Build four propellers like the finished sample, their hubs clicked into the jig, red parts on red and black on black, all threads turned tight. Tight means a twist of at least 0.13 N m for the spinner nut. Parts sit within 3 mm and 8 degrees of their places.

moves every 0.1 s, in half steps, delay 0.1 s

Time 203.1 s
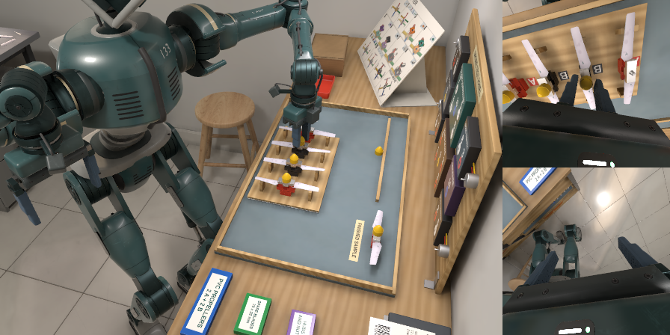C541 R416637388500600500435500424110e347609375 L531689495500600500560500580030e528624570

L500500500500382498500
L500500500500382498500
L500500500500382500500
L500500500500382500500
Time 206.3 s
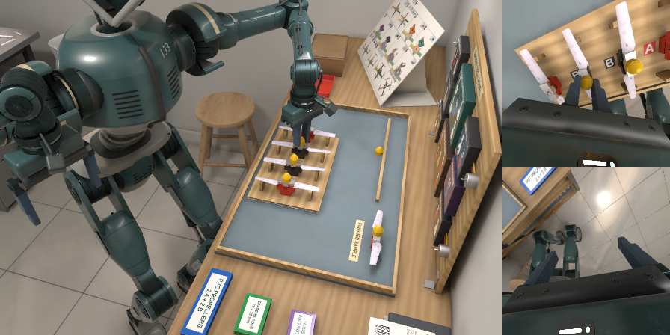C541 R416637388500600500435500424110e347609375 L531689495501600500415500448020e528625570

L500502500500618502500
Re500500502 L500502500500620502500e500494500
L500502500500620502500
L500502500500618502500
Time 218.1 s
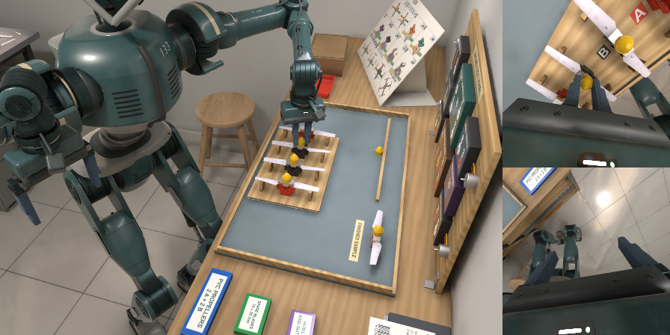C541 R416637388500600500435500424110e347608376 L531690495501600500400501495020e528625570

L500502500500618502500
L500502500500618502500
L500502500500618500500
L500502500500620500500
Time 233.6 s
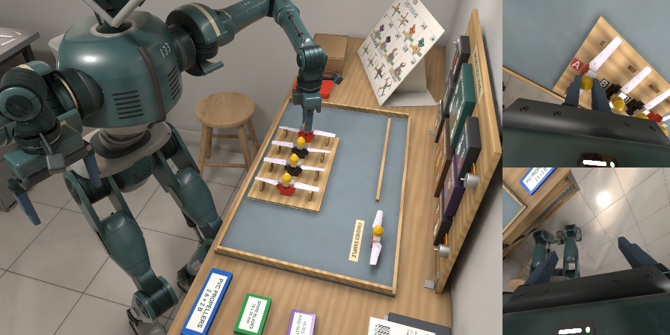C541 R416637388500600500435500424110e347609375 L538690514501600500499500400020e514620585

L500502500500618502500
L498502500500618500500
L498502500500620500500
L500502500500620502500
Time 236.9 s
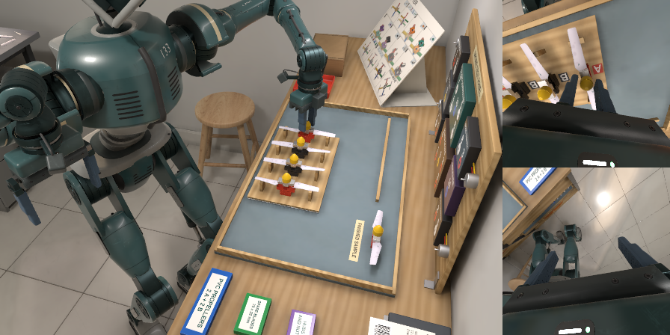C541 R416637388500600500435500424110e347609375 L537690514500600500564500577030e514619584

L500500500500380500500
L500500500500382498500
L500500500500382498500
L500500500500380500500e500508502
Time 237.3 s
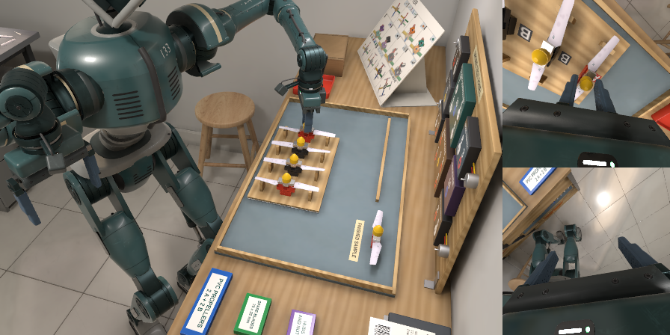C541 R416637388500600500435500424110e347609375 L537690514500600499484501599030e514618585

L500500500500380500500
L502500500500380500500
L500500500502382500500
L500500500502382500500
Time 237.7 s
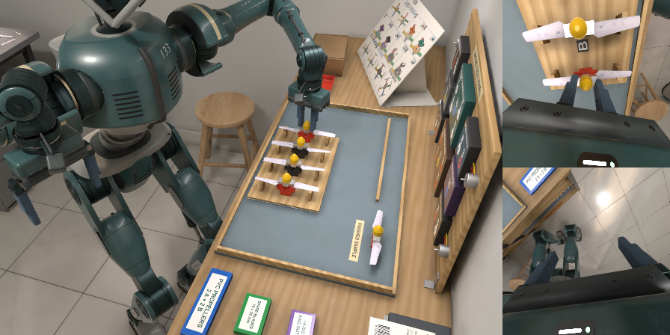C541 R416637388500600500435500424110e347609375 L537690514501600499415501553030e514619585

L500500500500382500500
L500500500500380498500
L500500500500380498500
L500500500500380500500
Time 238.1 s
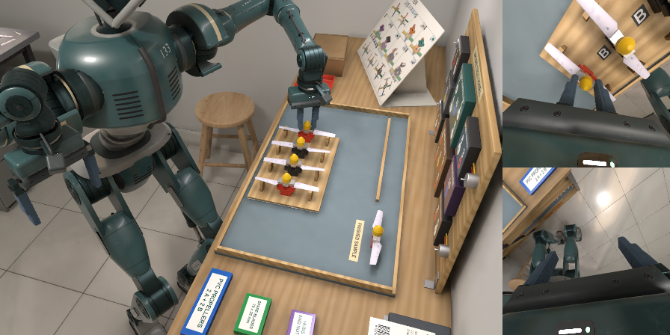C541 R416637388500600500435500424110e347609375 L537690514501600500405501470030e514619584

L500500500500380500500
L500500500500382500500e502506500
L500500500500382500500
L500500500500380498500
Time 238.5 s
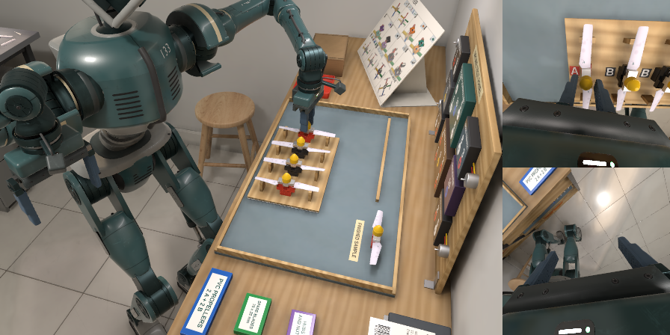C541 R416637388500600500435500424110e347609375 L537690514500600500460500408030e514619584

L500500500500380500500
L500500500500406500470
L500500500500452500500
hold
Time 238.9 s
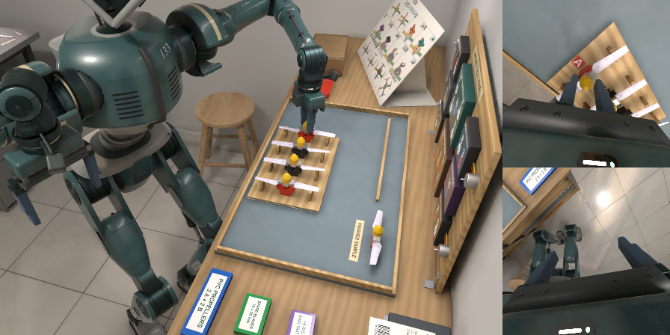C541 R416637388500600500435500424110e347609375 L538690514500600500538500407030e514619584

hold
hold
hold
L500500500500526500500
L500500500500572500500
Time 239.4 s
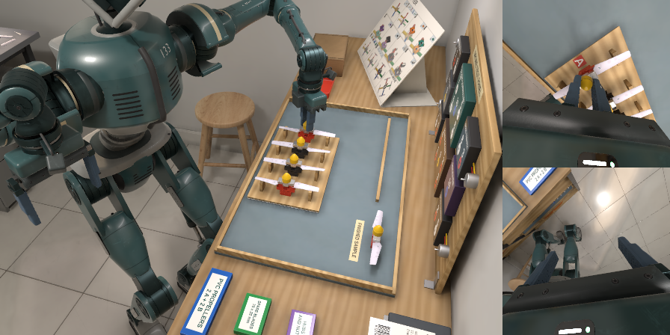C541 R416637388500600500435500424110e347609375 L537690514500600500543500410020e514619584

L500500500500606500500
L500500500500616500500
L500500500500618500500e500508502
L500500500500620502500
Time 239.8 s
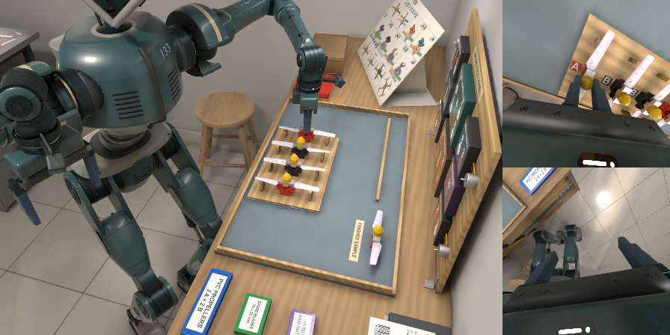C541 R416637388500600500435500424110e347609375 L537690514501600500480500402020e514619584

L500500500500620502500
L500500500500618500500
L500500500500620500500
L500500500500620502500
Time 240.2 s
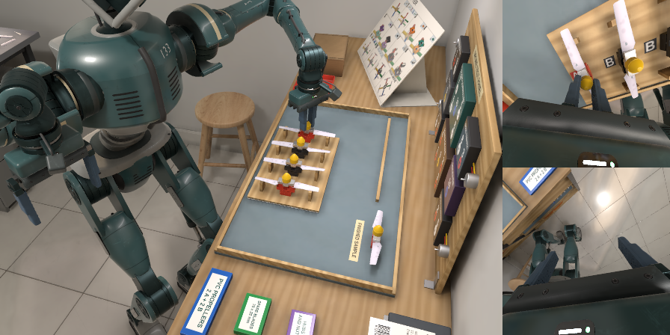C541 R416637388500600500435500424110e347609375 L538690514501600500413501451020e514619585

L500500500500620502500
L498500500500618502500
L498500500500618502500
L498500500500620502500
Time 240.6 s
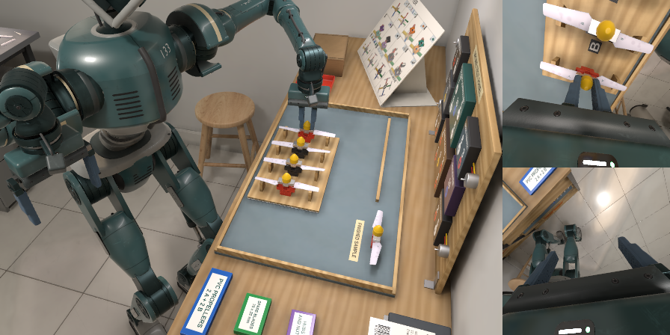C541 R416637388500600500435500424110e347609375 L538690514501600500406501534020e514619585

L498500500500620502500
L498500500500618502500e502506500
L498500500500618502500
L498500500500620502500
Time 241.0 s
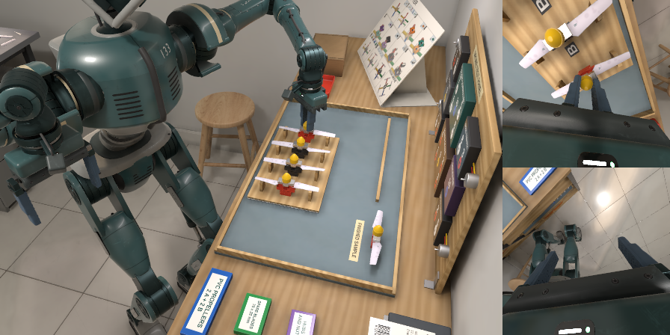C541 R416637388500600500435500424110e347609375 L538690514501600499454501589020e514619585

L498500500502620502500
L498500500502620500500
L498500500500620502500
L498500500500620502500
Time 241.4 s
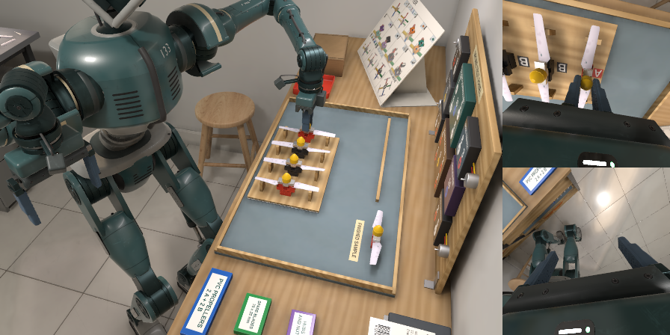C541 R416637388500600500435500424110e347609375 L538690514500600500547500589020e514619584

L498500500500594500500
L498500500500548500500
hold
hold
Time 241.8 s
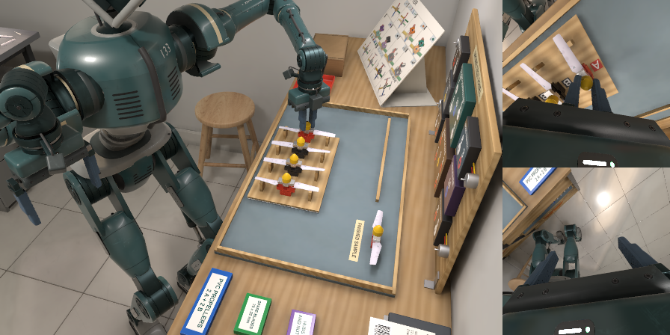C541 R416637388500600500435500424110e347609375 L538690514500600499590500543020e514618584

L498500500502500500510
hold
hold
hold
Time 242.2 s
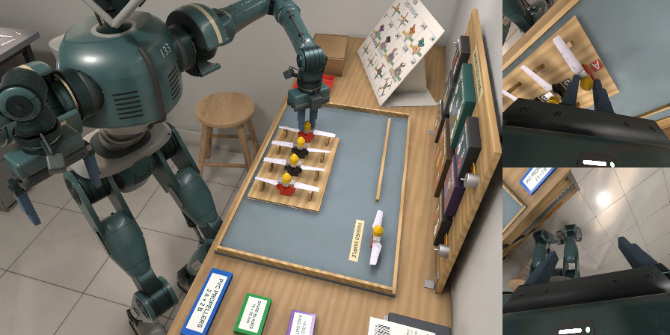C541 R416637388500600500435500424110e347609375 L537690514500600500591500542030e514618584

L502500500500490500500
L502500500500452500500e500506502
L500500500500408500500
L500498500500386500500
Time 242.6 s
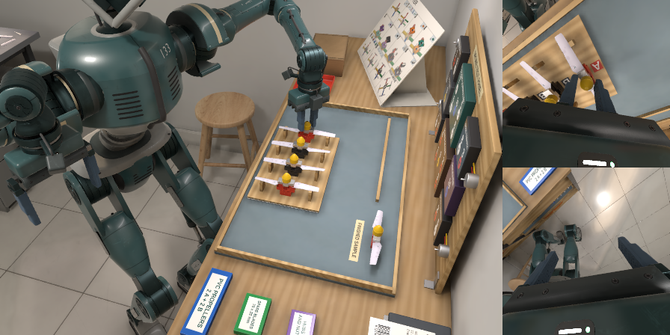C541 R416637388500600500435500424110e347609375 L537690514500600500584500554030e514619584

L500500500500382500500
L500500500500382498500
L500500500500380498500
L500500500500380500500
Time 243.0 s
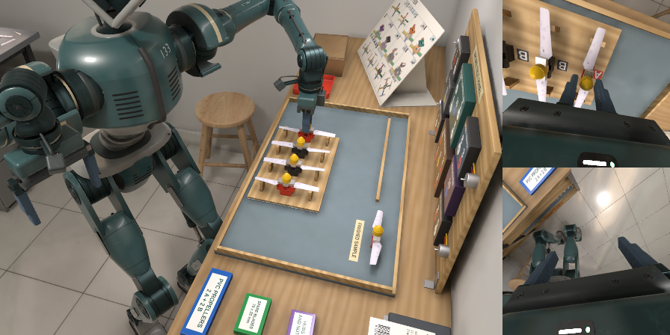C541 R416637388500600500435500424110e347609375 L537690514500600500516500599030e514619584

L500500500500380500500e500506502
L500500500500382500500
L500500500500382498500
L500500502502380500500
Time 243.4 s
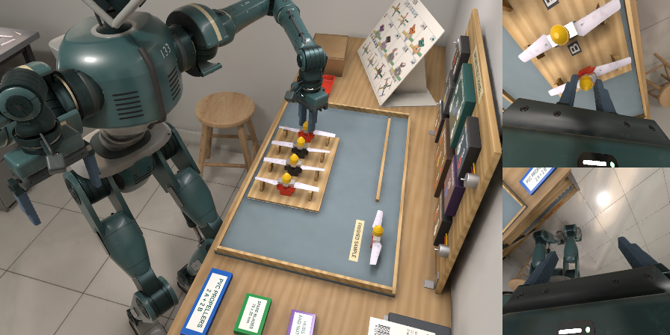C541 R416637388500600500435500424110e347609375 L537690514500600499436501577030e514619585

L500500500500380500500
L500500500500382500500
L500500500500382500500
L500500500500380500500
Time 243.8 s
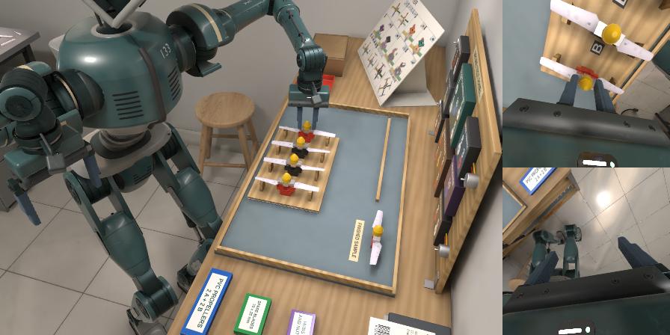C541 R416637388500600500435500424110e347609375 L537690514501600499401501512030e514619585

L500500500500380500500e500506502
L500500500500380498500
L500500500502382498500
L500500500500382500500
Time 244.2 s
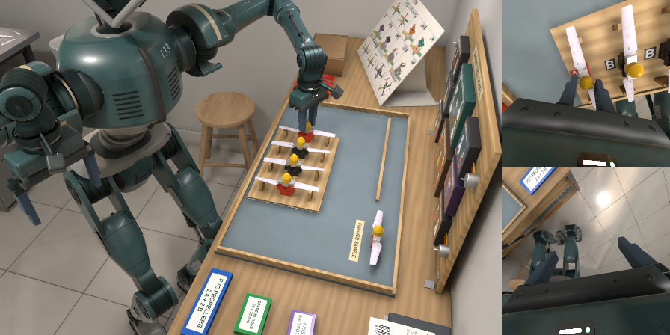C541 R416637388500600500435500424110e347609375 L538690514501600500433500426030e514619585

L500500500500380500500
L500500500500380500500
L500500500500388500470
L500500500500428500500
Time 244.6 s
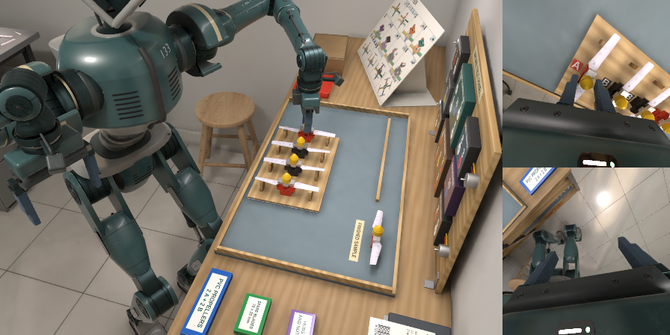C541 R416637388500600500435500424110e347609375 L537690514501600500502500400030e514619584

L500500500
L500500500500496500500
L500500500500508500500
L500500500500548500500
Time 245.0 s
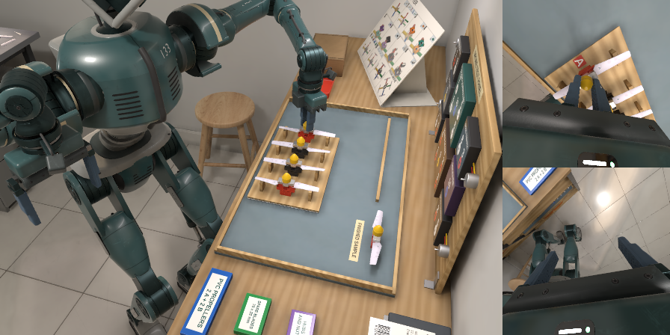C541 R416637388500600500435500424110e347609375 L537690514500600500543500410020e514619584

L500502500500590500500
L500502500500612500500e500504502
L500502500500618500500
L500502500500618502500
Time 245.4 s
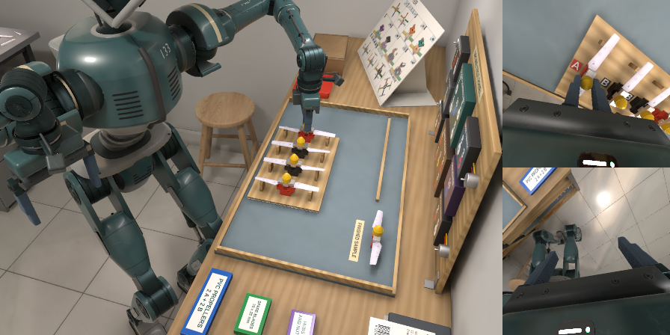C541 R416637388500600500435500424110e347609375 L537690514501600500502500400020e514619584

L500502500500618502500
L500502500500618500500
L500502500500618500500
L500502500500618502500
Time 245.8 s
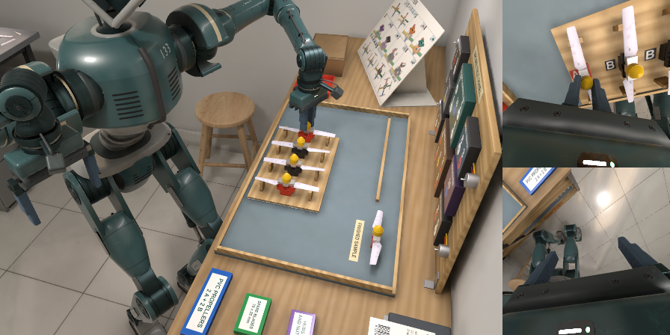C541 R416637388500600500435500424110e347609375 L538690514501600500426501432020e514619585

L500502500500618502500e502506500
L498502500500618502500
L498502500500618502500
L498502500500618502500
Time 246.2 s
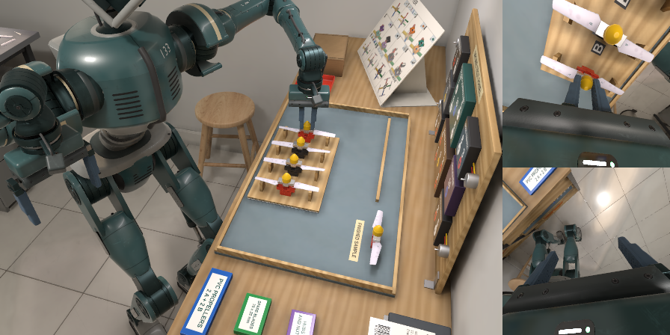C541 R416637388500600500435500424110e347609375 L538690514501600500401501510020e514619585

L498502500500618502500
L498502500500618502500
L498502500500618502500
L498502500502620502500
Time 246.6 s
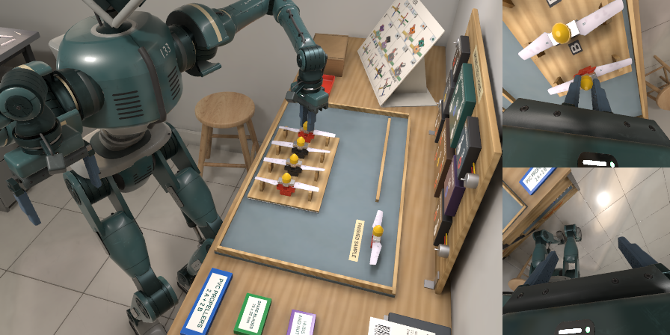C541 R416637388500600500435500424110e347609375 L538690514501600499442501581020e514618585

L498502500502616502500e504506500
L498502500500600502500
L498502500500576502500
L498502500500544500500
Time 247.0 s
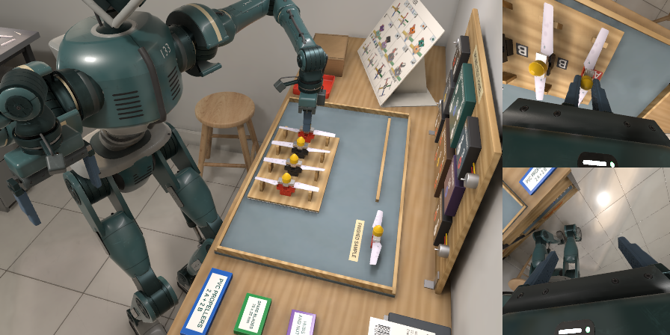C541 R416637388500600500435500424110e347609375 L538690514500600500520500598020e514619584

L498502500500518500500
hold
hold
L498502500500502502510
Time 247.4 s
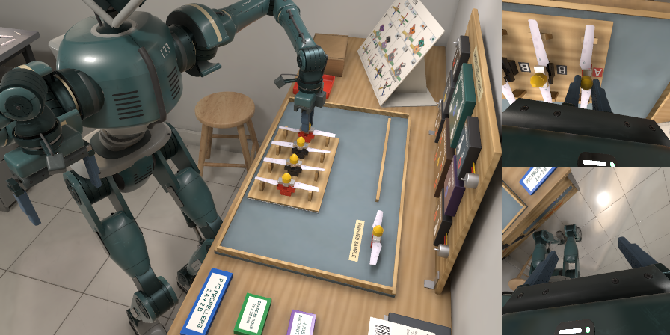C541 R416637388500600500435500424110e347609375 L538690514501600500545500589020e514619584

hold
hold
hold
L500496500
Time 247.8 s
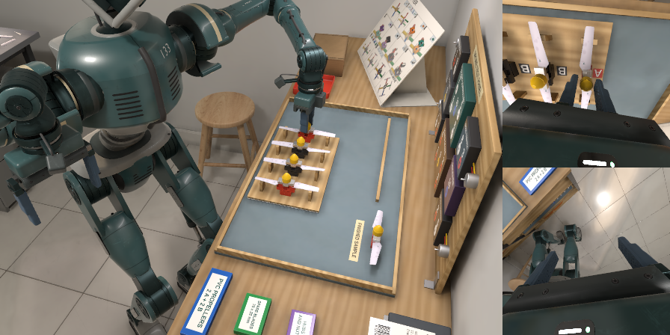C541 R416637388500600500435500424110e347609375 L537690514500600500546500589030e514619584

L500484500
L500466500
L502438500
L504412500500500500540
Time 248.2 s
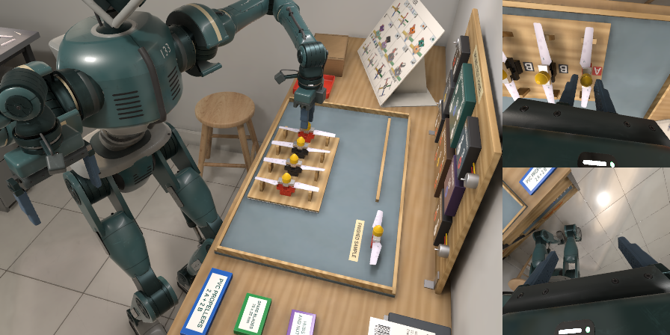C541 R416637388500600500435500424110e347609375 L537685514500600500546500589030e514619585

L508396499500500500540
L512394499500500500540
L522408496500500500540
L528428494500500500540
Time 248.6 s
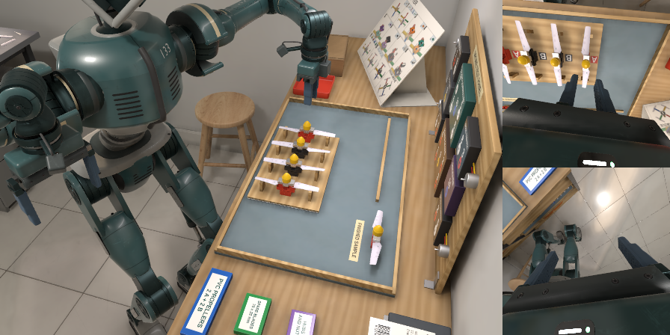C541 R416637388500600500435500424110e347609375 L539664514500600500546500589030e513618585

L528454494500500502540
L522476496500500502540
L512492499500500500540
L504498500500500500540
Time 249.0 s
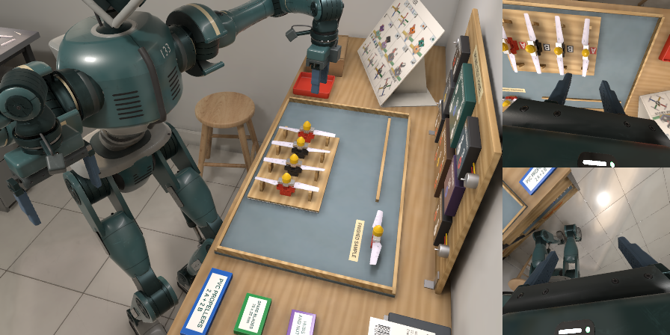C541 R416637388500600500435500424110e347609375 L544656513499600499546501589056e517619582

L500500500500500500540
L500500500500500500540
hold
hold
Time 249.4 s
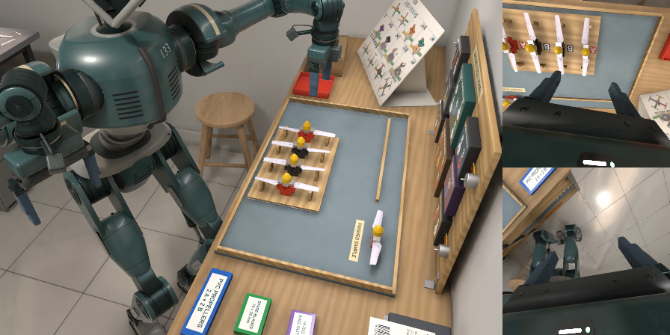C541 R416637388500600500435500424110e347609375 L544656513499600499546501589088e518619581

hold
hold
hold
hold
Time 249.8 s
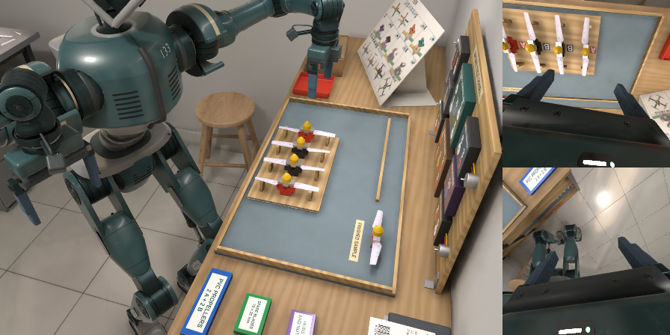C541 R416637388500600500435500424110e347609375 L544656513499600499546501589110e518619581

hold
hold
hold
hold
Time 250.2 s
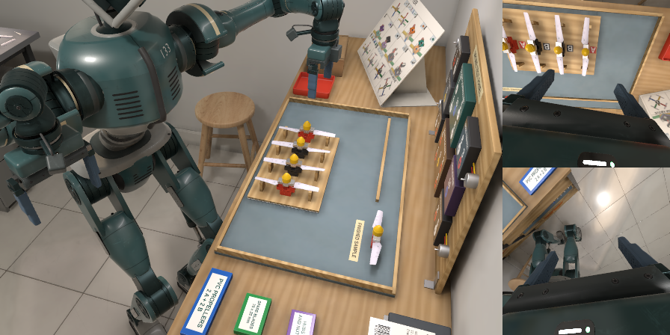C541 R416637388500600500435500424110e347609375 L544656513499600499546501589110e518619581

hold
hold
hold
hold
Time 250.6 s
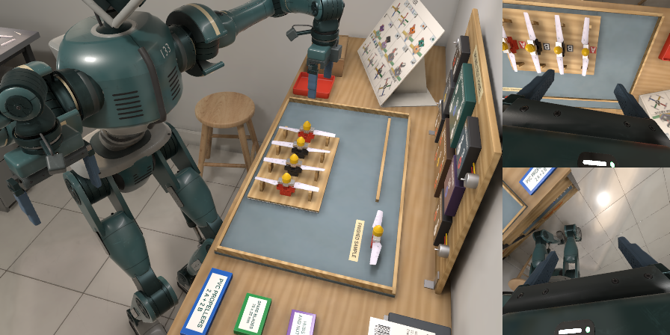C541 R416637388500600500435500424110e347609375 L544656513499600499546501589110e518619581

done
